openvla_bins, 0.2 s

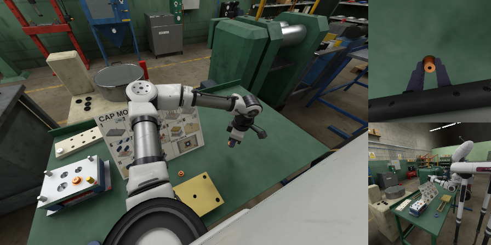R 230 96 625, 0 68 73, -48 64 -60, 22. Base. Head -26 47. Camera 604, 0 -68 -73

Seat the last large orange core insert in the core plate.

107 110 100 128 128 128 1 128 128 128 128 128
